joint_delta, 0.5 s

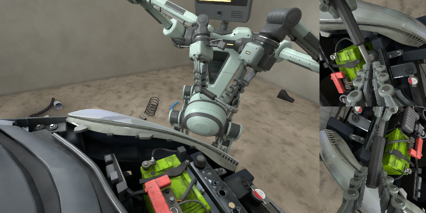R joints -42 147 65 130 -98 58 42, 500 -25 965, 61 19 -77, 71 -56 42, 18. L joints 87 37 -58 103 -92 97 -77, 566 78 983, 26 -30 -92, -58 71 -40, 3. Torso joints 281. Camera 1081 26 1265, -77 -28 -57, -35 94 1

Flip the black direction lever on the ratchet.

R501498500502497500504482 L493500509505479483893511
